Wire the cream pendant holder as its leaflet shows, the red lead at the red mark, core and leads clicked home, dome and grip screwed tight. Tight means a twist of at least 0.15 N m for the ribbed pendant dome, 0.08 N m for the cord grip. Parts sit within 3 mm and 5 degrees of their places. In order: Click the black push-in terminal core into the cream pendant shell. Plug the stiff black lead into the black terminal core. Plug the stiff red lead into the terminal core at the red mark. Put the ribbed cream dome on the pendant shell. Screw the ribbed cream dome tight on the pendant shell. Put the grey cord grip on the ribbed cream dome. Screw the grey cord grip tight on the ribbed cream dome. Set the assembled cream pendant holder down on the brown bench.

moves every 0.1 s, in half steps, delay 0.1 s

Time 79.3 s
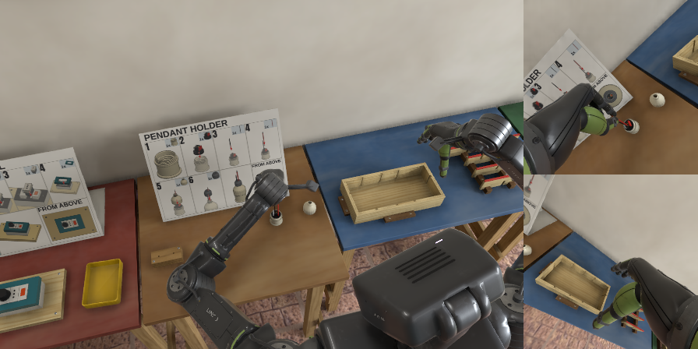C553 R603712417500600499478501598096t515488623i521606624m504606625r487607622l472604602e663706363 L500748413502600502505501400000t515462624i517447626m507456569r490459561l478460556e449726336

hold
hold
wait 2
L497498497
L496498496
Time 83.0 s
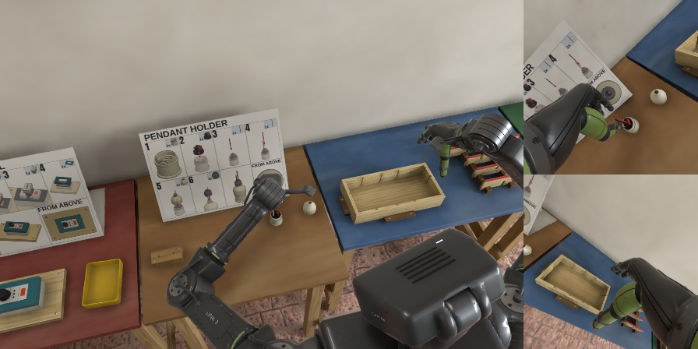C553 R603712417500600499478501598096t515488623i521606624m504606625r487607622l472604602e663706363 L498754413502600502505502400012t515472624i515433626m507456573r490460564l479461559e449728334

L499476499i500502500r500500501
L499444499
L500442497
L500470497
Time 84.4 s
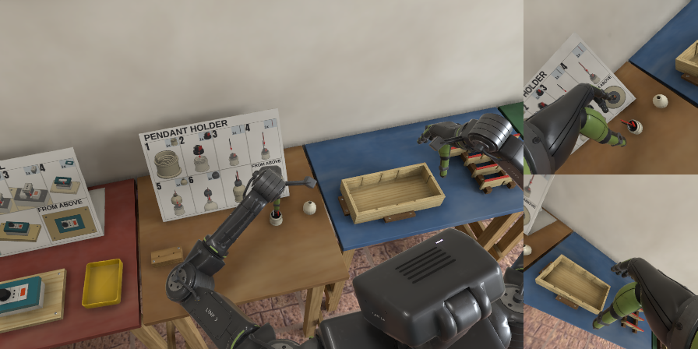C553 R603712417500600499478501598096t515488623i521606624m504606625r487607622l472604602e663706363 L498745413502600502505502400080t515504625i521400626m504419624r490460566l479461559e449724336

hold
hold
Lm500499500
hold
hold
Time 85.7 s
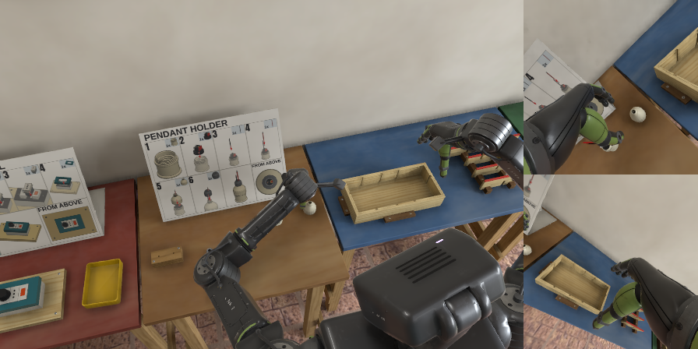C553 R603712417500600499478501598096t515488623i521606624m504606625r487607622l472604602e663706363 L519759420500600500505500400062t515491624i524415626m506413625r490460566l479461559e463729345

L531544508500500500500t500496500i500504500m500504500r500500499l500500499
L510538501t500498500i500503500m500504500r500500501l500500501
L500522497t500496500m500502500r499500500l500500499
Lt500501500i500501500l500500501
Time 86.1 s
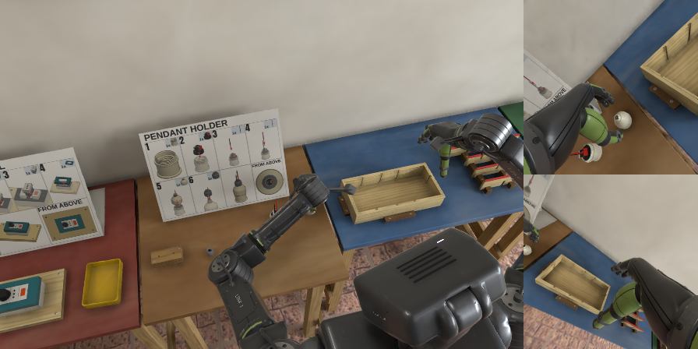C553 R603712417500600499478501598096t515488623i521606624m504606625r487607622l472604602e663706363 L526767422500600500505500400056t515488624i524418626m506417625r490460565l479461559e471733346

Lt500501500m500501500
Lt500501500
hold
hold
L497514500
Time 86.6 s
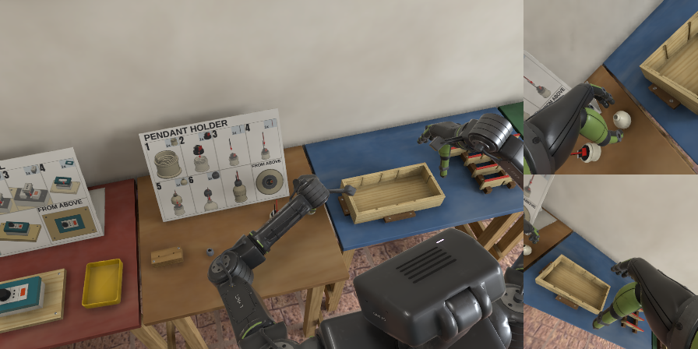C553 R603712417500600499478501598096t515488623i521606624m504606625r487607622l472604602e663706363 L526768422500600500505500400054t515488624i524419626m506418625r490460566l478461560e471734346

L496528502
L497536500e500508494
L497532497
L497526497
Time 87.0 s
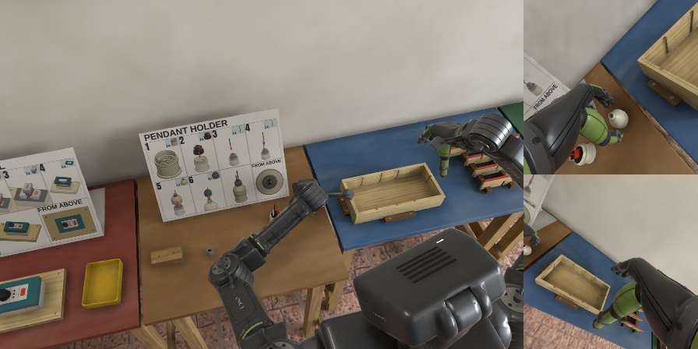C553 R603712417500600499478501598096t515488623i521606624m504606625r487607622l472604602e663706363 L525775422500600500505500400054t515488624i524419626m506418625r490460566l478461560e471735345

L499520499
L500510497
hold
hold
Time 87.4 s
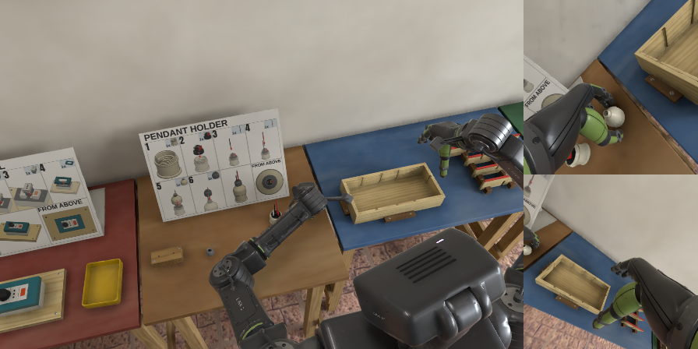C553 R603712417500600499478501598096t515488623i521606624m504606625r487607622l472604602e663706363 L525778422500600500505500400054t515488624i524419626m506418625r490460566l478461560e471737344

hold
Lt500495500i500505500m500505500
L499498499
Lt500495500i500505500m500505500
Lt500496500i500505500m500505500
Lt500496500i500506500m500505500
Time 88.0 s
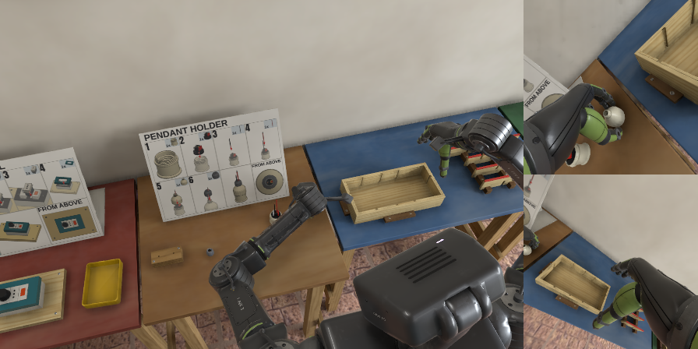C553 R603712417500600499478501598096t515488623i521606624m504606625r487607622l472604602e663706363 L525779422500600500505500400045t515483624i524424626m506423625r490460566l478461560e471737344

Lt500496500i500506500m500505500
Lt500496500i500506500m500505500
Lt500501500i500501500m500505500
Lt500495499i499503499m500502499
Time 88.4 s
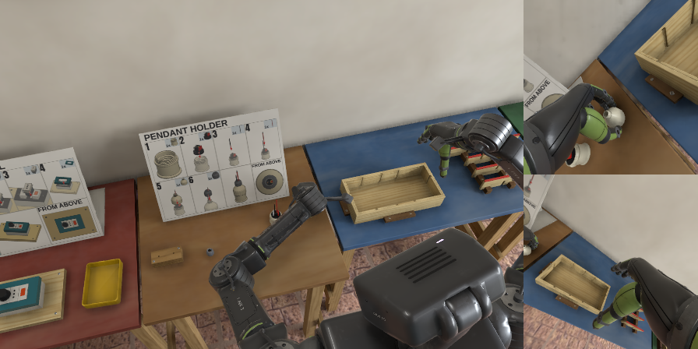C553 R603712417500600499478501598096t515488623i521606624m504606625r487607622l472604602e663706363 L525779422500600500505500400037t515480625i524429626m506428625r490460566l478461560e471737344

Lt501483497i499508498m500506498r500500498l501500498
Lt502477495i499510498m500507497r500500497
Li499510498m500508497l501499497
Lt502479495i498512497m500510497r500500497
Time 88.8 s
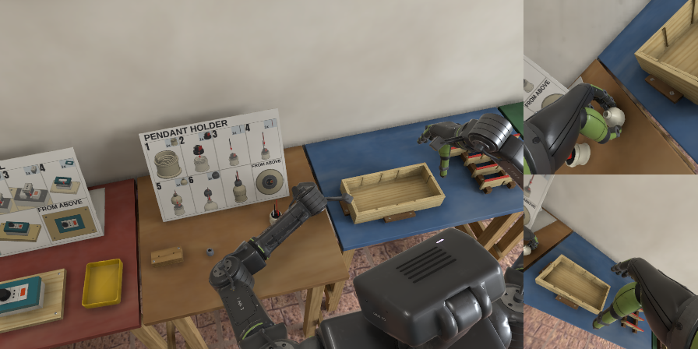C553 R603712417500600499478501598096t515488623i521606624m504606625r487607622l472604602e663706363 L525779422500600500505500400033t515479624i524430625m506430625r490460564l479461558e471737344

Lr500500497l501500498
Ll500500498
Lr500500497l500500498
hold
L499488499r500499497l500499498
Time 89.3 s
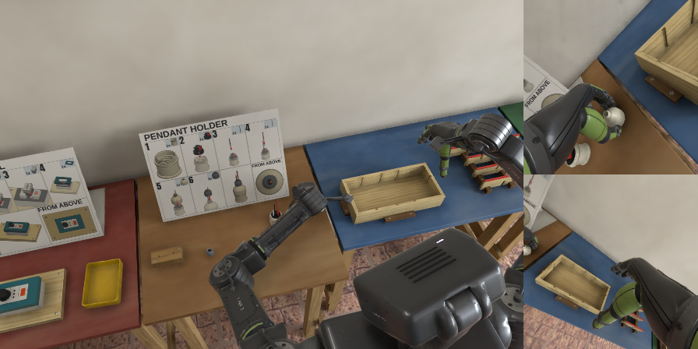C553 R603712417500600499478501598096t515488623i521606624m504606625r487607622l472604602e663706363 L525779422500600500505500400033t515479624i524431626m506430625r490460560l478460554e471737344

L499470499
L493448496
L486432492r500499498l500499498
L473424488500496500500
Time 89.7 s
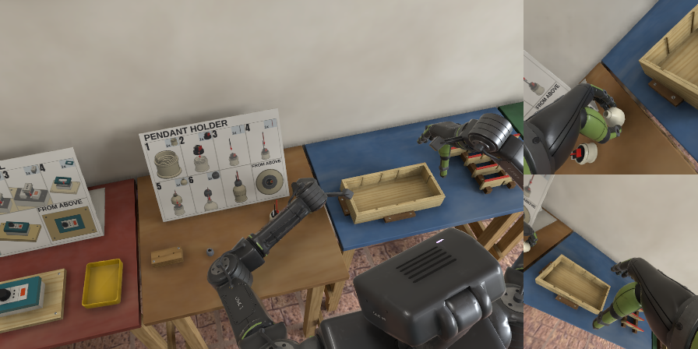C553 R603712417500600499478501598096t515488623i521606624m504606625r487607622l472604602e663706363 L525773422500600500505500400033t515479624i524431626m506430625r490459558l478459553e470735345

L459420486500494500500
L450420483500494500500t502478494r500498499
L444422480500492500500t502475493i498514496m500512496e460464495
L443422479500492500500t503472492i498515496m500513496e460464493
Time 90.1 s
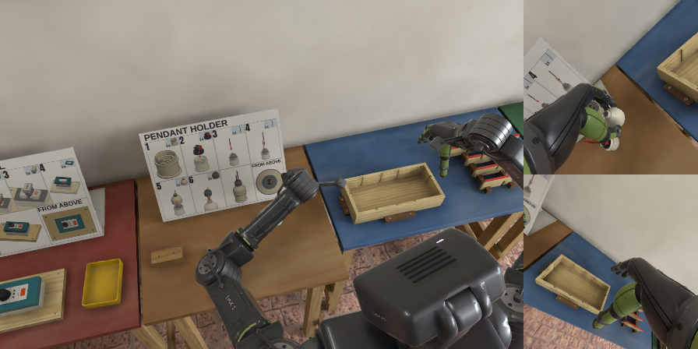C553 R603712417500600499478501598096t515488623i521606624m504606625r487607622l472604602e663706363 L517756419500600500508500400033t515479624i524431626m506430625r490458556l478458551e464729345

L444424477500492500500t503471491i498516496m500514495e463462493
L443428479499492499500
L439430478499490499500
L450464480499490501500
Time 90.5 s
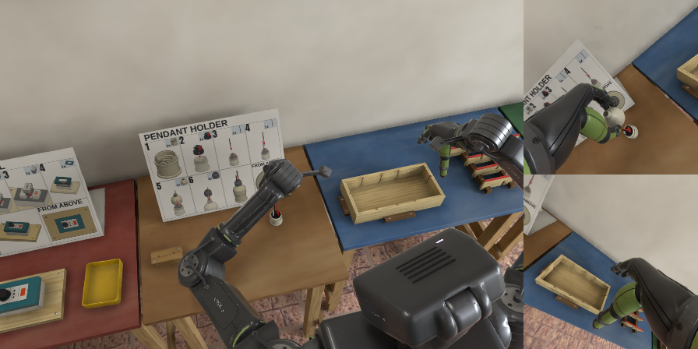C553 R603712417500600499478501598096t515488623i521606624m504606625r487607622l472604602e663706363 L503739415501600501516501401032t515478624i524431626m506430625r490457555l478458551e455721343

L470516488499490501500
L486550495500494500500
L494550497
L500532497500498500500
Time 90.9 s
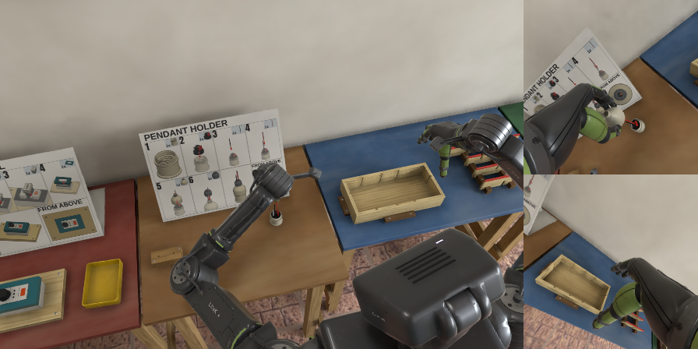C553 R603712417500600499478501598096t515488623i521606624m504606625r487607622l472604602e663706363 L498742413500600500521500402032t515478624i524431626m507430625r490457555l478458551e451722339

L500512497
hold
hold
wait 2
L501508499501500499500
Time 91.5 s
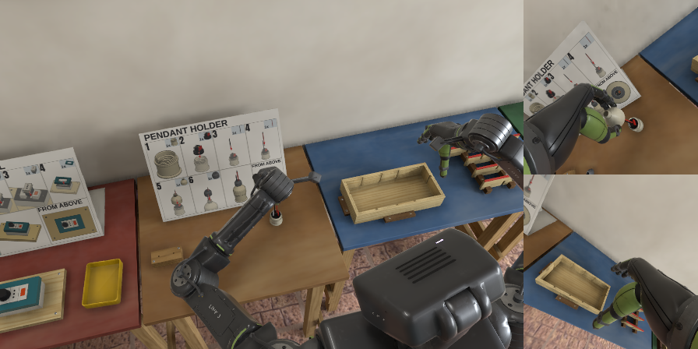C553 R603712417500600499478501598096t515488623i521606624m504606625r487607622l472604602e663706363 L498745412500600500522500402032t515478624i524431626m507430625r490457555l478458551e451724338

L501518499
L500530497501500499500
L500538497
L500540497
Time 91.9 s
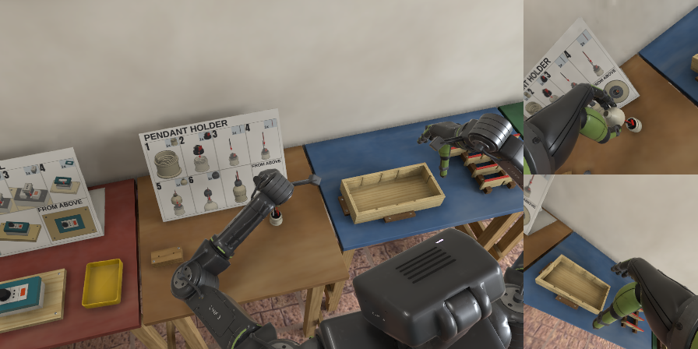C553 R603712417500600499478501598096t515488623i521606624m504606625r487607622l472604602e663706363 L498749413501600501522501402032t515478624i524431626m507430625r490457555l478458551e451726337

L499534499
L499530499
L500526497
L498526496
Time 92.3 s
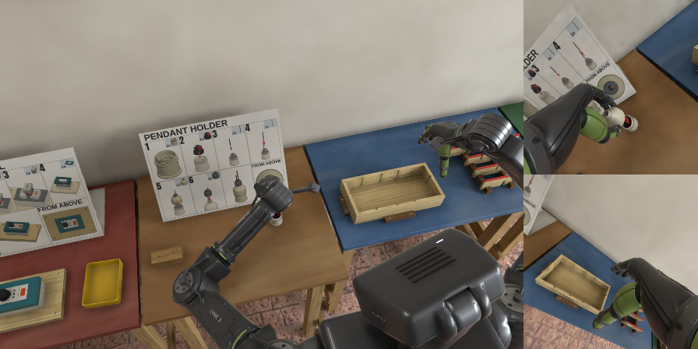C553 R603712417500600499478501598096t515488623i521606624m504606625r487607622l472604602e663706363 L498757413501600501522501402032t515478624i524431626m507430625r490457555l478458551e451730335

L499526499
L499526499
L500526497e498506493
L500524497
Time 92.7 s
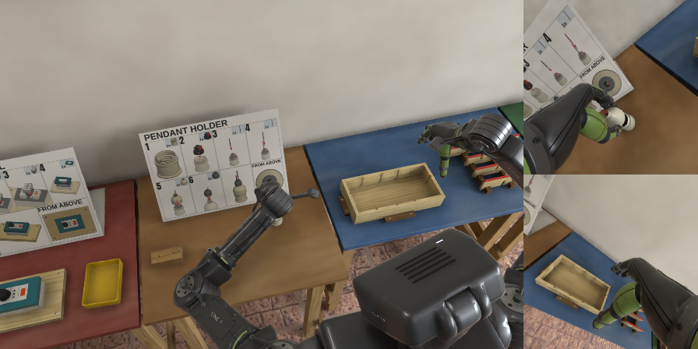C553 R603712417500600499478501598096t515488623i521606624m504606625r487607622l472604602e663706363 L498764413501600501522501402032t515478624i524431626m507430625r490457555l478458551e452733333

L499522499
L500518497
L500512497
hold
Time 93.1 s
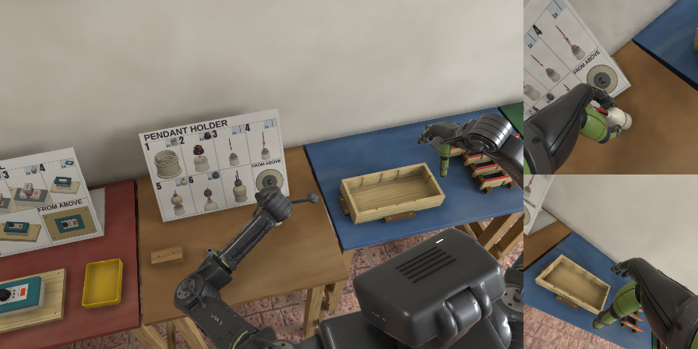C553 R603712417500600499478501598096t515488623i521606624m504606625r487607622l472604602e663706363 L498768413501600501522501402032t515478624i524431626m507430625r490457555l478458551e452734332

hold
hold
L499502499
L499506499
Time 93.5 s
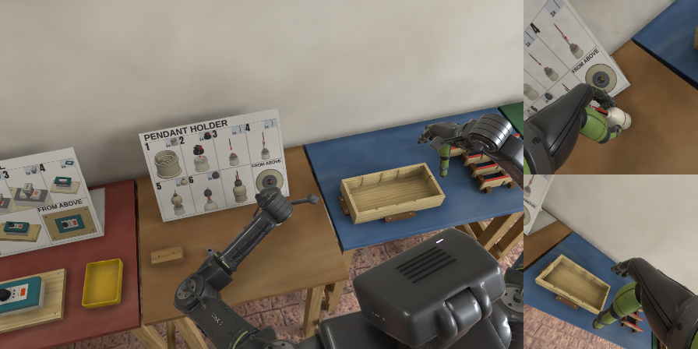C553 R603712417500600499478501598096t515488623i521606624m504606625r487607622l472604602e663706363 L498770413501600501522501402032t515478624i524431626m507430625r490457555l478458551e452735332

L500510497
L498514496
L498516496
hold
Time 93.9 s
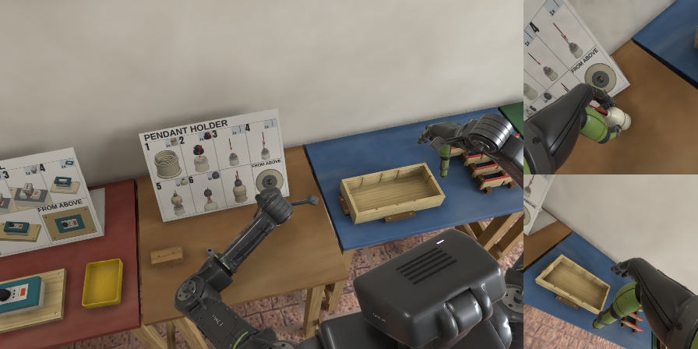C553 R603712416500600499478501598096t515488623i521606624m504606625r487607622l472604602e663706363 L498770413501600502522502402032t515478624i524431626m506430625r490457555l478458551e452735331

L500516497499522501500
L498516496499558501500
L498518493499584501500
L498518493499592501500
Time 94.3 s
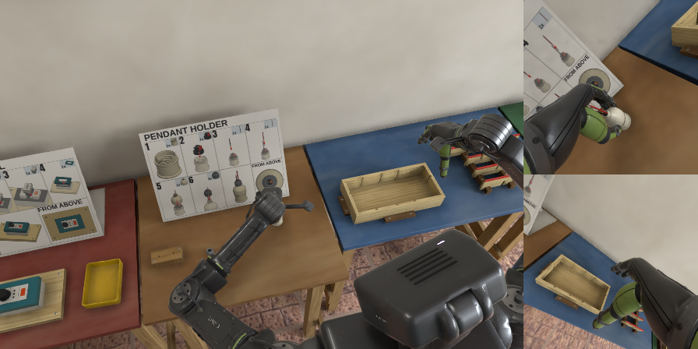C553 R603712416500600499478501598096t515488623i521606624m504606625r487607622l472604602e663706363 L498771413501600502494502400032t515478624i524431626m506431625r490457555l478458551e449734330

L497516492501592501500
L496518493501594501500t505471491m499513495
L496518493500594503500
L496518493500592503500
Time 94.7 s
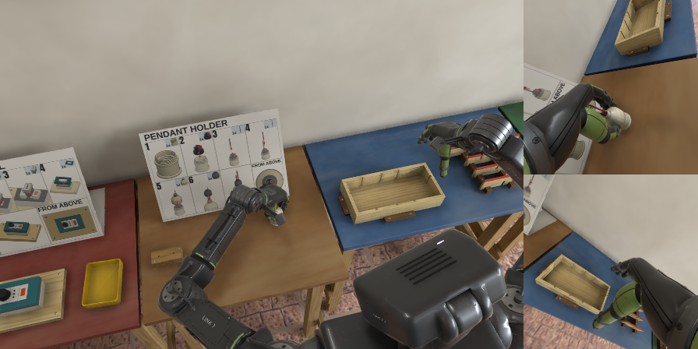C553 R603712416500600499478501598096t515488623i521606624m504606625r487607622l472604602e663706363 L498771413501600502432502427032t516478624i524431626m506431625r490457555l478458551e445728329

L496518493499594501500
L496516493499580501500t501472491i498516495m500513496
L496516493500546500500
hold
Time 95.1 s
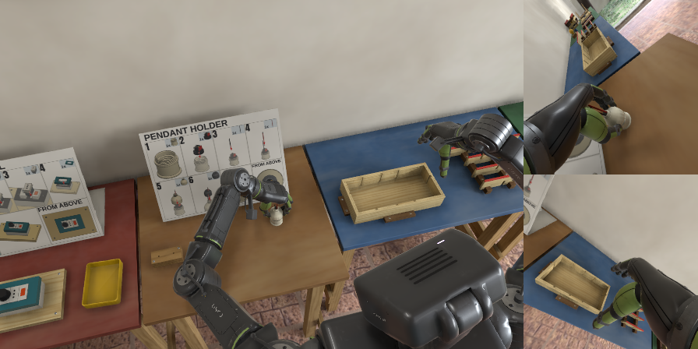C553 R603712417500600499478501598096t515488623i521606624m504606625r487607622l472604602e663706363 L498770413501600502403502475032t517478624i524431626m505431625r490457555l478458551e452726338

L494516492
hold
L499496499
L496492496
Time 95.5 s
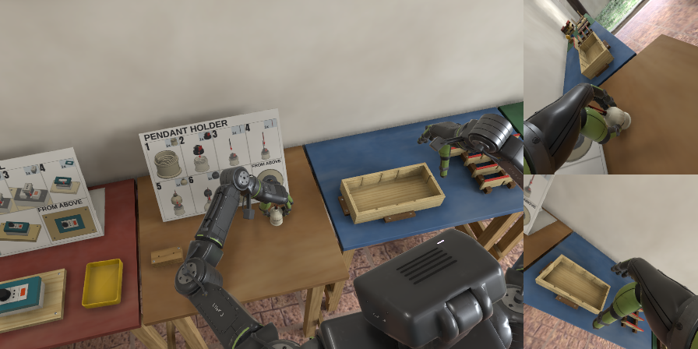C553 R603712416500600499478501598096t515488623i521606624m504606625r487607622l472604602e663706363 L498770413502600502402502481032t516478624i524431625m505430625r490457555l478458551e453726339

L497484494
L497466494
L498460496
L500476497
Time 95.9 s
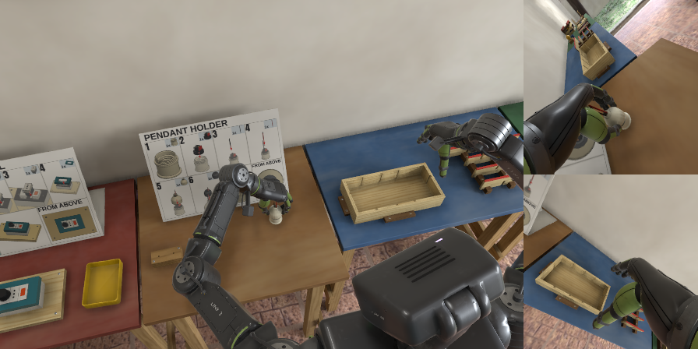C553 R602712417500600499478501598096t515488623i521606624m504606625r487607622l472604602e663706363 L498766412501600502402502481032t516478624i524431625m505431625r490457555l478458551e452724339

hold
hold
hold
hold
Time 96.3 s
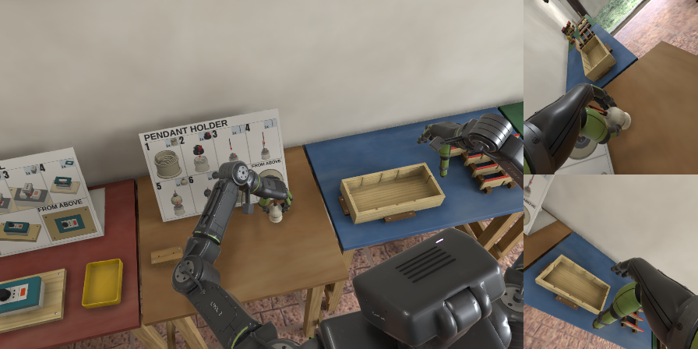C553 R603712417500600499478501598096t515488623i521606624m504606625r487607622l472604602e663706363 L498764412501600501402502481032t516478624i524431625m505431625r490457555l478458551e452723339

hold
Ri501500500r500495501
Rm501500500r500472499l501485506
Ri502500500m502500500r501440477l505454502 Lt501472492
Rr502442452l507437477
Rr505468448l506454454
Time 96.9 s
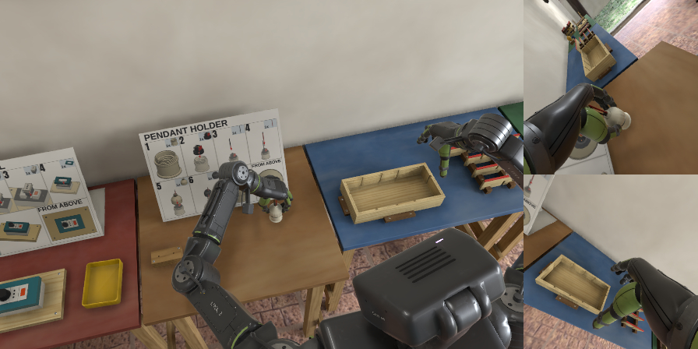C553 R603712417500600499478501598096t515488623i522605624m505606625r485572618l473584609e663706362 L498764412501600502402502481032t515478624i524431625m505431625r490457555l478458551e452723339

Rr502494469l504483458
Rr500500490l501500481
Rr500500498l500502495
R497496497499500501500t500509501i500488501m500491500r500500499l501501497 L497490497
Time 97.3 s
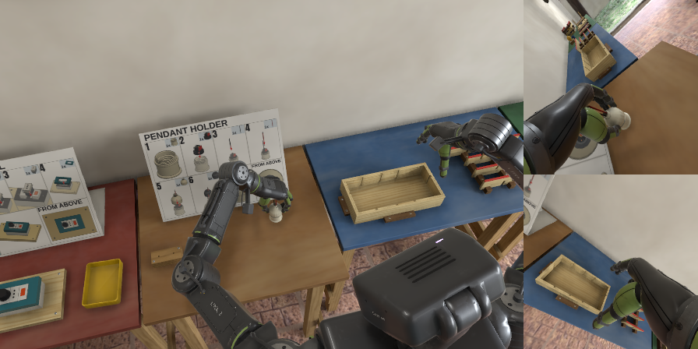C553 R603712417500600499478501598096t515488623i523606624m506606625r490540568l478538562e663706363 L498764412501600502402502481032t514478624i524431625m505430625r490457555l478458551e452723339

R494490494496500507500t500512501i500485501m500488500 L496470496
R491482492493498516500t500514501i501487500m500488500r500500499 L490450490500494494500
R488476489489496523500t500512500i501489500m500488500 L477438481500486486500
R486472489487498529500t500513500i500495500m500488500 L464432471501482479500
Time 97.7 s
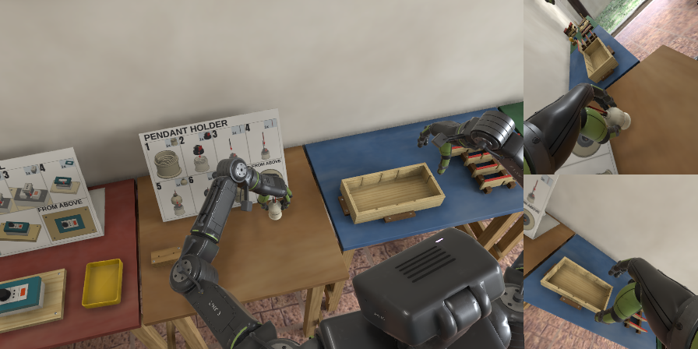C553 R601710416494600496477503597078t515500624i523591625m506595625r490540566l479539559e663706363 L497759412503600502402503480032t514478624i524431625m505430625r490457555l478458551e450721339

R483470489485498530500t500505500i500495500m500490500 L458430469501478473500
R481470488484496532500t500504500i500496500 L457432467502476472500e450494445
R481470488485496533500t500505500 L455434466501476470500t504471492e452492440
R483470489485496533500t500501500 L455434466501476470500
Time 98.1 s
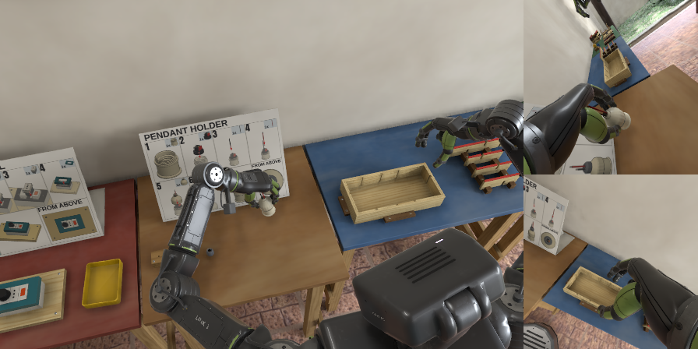C553 R597704414473595485474508596058t515510624i524583625m506582625r490540566l479539559e663706363 L490744406520598505409521465032t514478624i524431625m505430625r490457555l478458551e440720328

R484472488482498533500t500505500i500497500m500497500 L457434467501476473500
R483472489484498534500t500499500i500499500m501500500 L457434467501476473500
R483472489485496533500 L458436466502478472500
R483472489485496533500t500498500i500501500m500501500 L457434464502478472500
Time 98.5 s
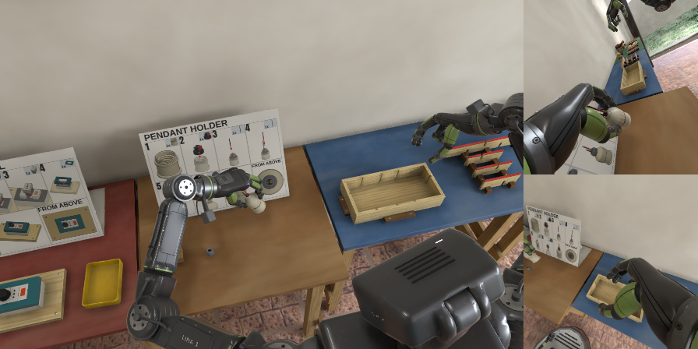C553 R593698411450583473470512594051t515514624i524580625m506580625r490540566l479539559e663708362 L481730399539592511423539450032t515478625i524431625m505431625r490457555l478458551e431719314

R483472489484498532500 L457434464501476470500
R483472486482496533500 L467430466501476470500
R483474486484496534500 L489422468501476473500e480474443
R483474489485496533500 L519416471499478477500e483468454
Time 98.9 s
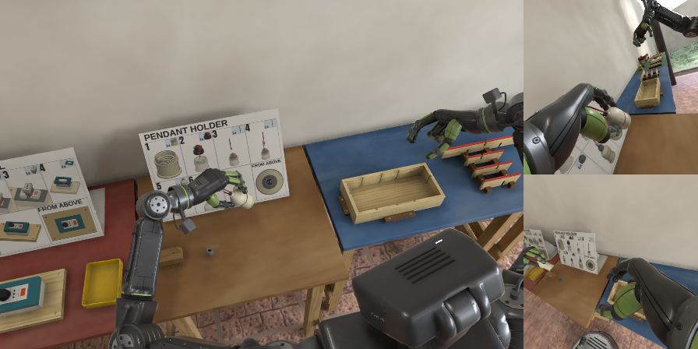C553 R588691408433564463464516592054t515512624i524581625m506581625r490540566l479539559e662712362 L473715392555581521443554438032t515478625i524431625m505431625r490457555l478458551e426717300

R481474488484496532500 L547414476501482482500e489470473
R481474488482498533500 L567420484501486487500
R481474488484498534500 L577426488500488492500
R481476488485496533500 L583428491500488492500
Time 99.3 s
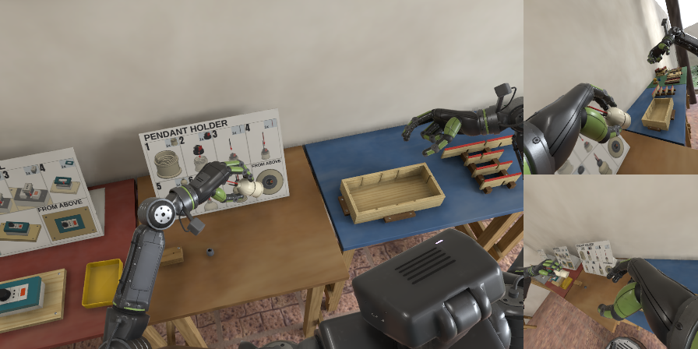C553 R584686406422545455458517589054t515512624i524581625m506581625r490540566l479539559e661716362 L480699388561574529459561432032t515478625i524431625m505431625r490457555l478458551e423710294

R481474488485496533500 L583428491500490492500
R480474486484496532500 L583428488500490492500
R480474486482498533500 L583428488500490492500
R480474486484498534500 L583428488501490493500
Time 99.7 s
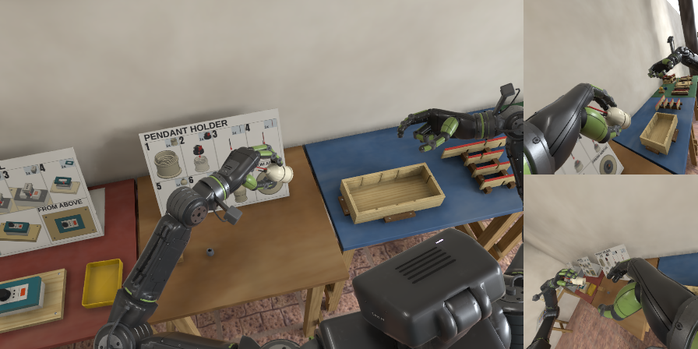C553 R578679403415515449451516586054t515512624i524581625m506581625r490540566l479539559e659723361 L500682386563570534470562428032t515478625i524431625m505431625r490457555l478458551e424705301

R478474485485496533500 L585428489500490494500
R478474485485496533500 L583430491498490493500
R477474486482496533500 L583430491500490492500
R477476486482496533500 L583428488500490492500e546440574
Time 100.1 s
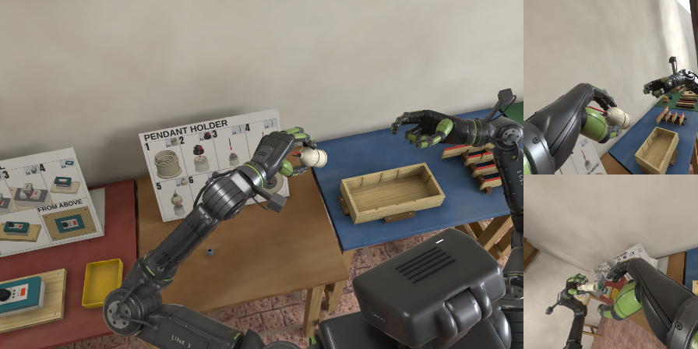C553 R574672401416487447446513583054t515512624i524581625m506581625r490540566l479539559e655731360 L518667385563567539478563426032t515478625i524431625m505431625r490457555l478458551e429696317

R477474484485498533500 L583428488498488493500e554430571
R477472484485498533500 L580432488498488493500e558426561
R474472484485496533500 L573438490500490494500e559432551
R473472482484496532500 L561446491500492494500
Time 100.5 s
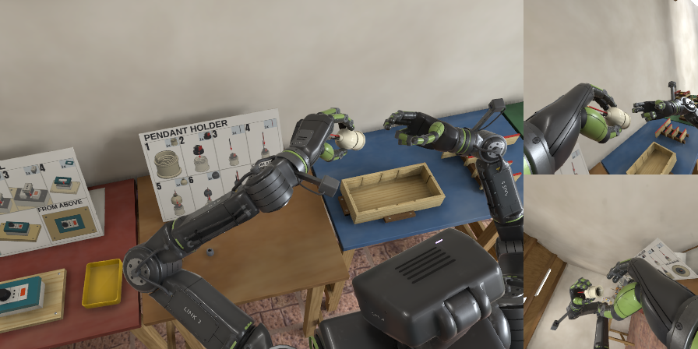C553 R569666398424461449441509580054t515512624i524581625m506581625r490540566l479539559e648739360 L536652384563564544488564424032t515478625i524431625m505431625r490457555l478458551e440681332

R471472481484498529500 L545458493500494494500
R470470480488498524500 L531470494
R470470477495498514500 L514486494501498499500
R475474479 L501496496
